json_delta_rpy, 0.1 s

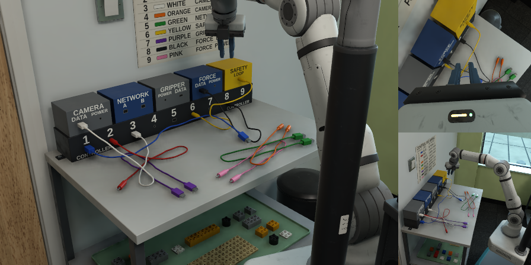R 694 35 236, 32 -18 -93, -49 -87 0, 18. Camera -541 491 574, 87 -26 -42, -29 -96 -2

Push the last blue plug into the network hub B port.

{"arm": {"position": {"x": -6.2, "y": 9.8, "z": -5.8}, "rotation": {"roll": 0.3, "pitch": 0.1, "yaw": -4.2}}}
